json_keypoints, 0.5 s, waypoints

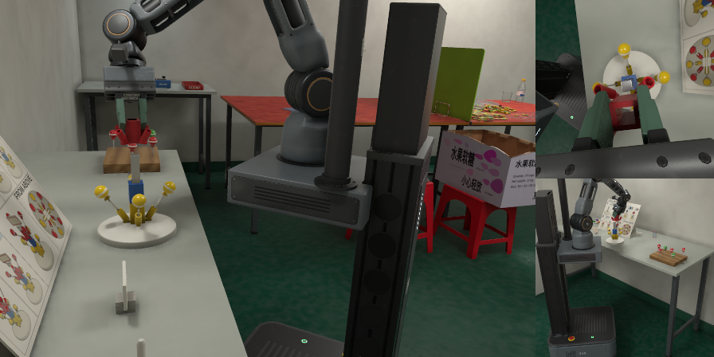R 308 349 229, -36 35 -86, 72 70 -1, 28. Base. Camera -281 1031 394, 38 -88 -30, -91 -41 5
{"arm": {"points": [350.8, 306.7, 332.4, 291.0, 332.6, 228.9, 325.0, 365.9, 228.4]}, "base": [0.0, 0.0, 0.000]}

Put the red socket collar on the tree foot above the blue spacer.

{"arm": {"points": [350.1, 306.9, 326.4, 291.8, 334.9, 223.1, 322.5, 364.7, 222.7]}}
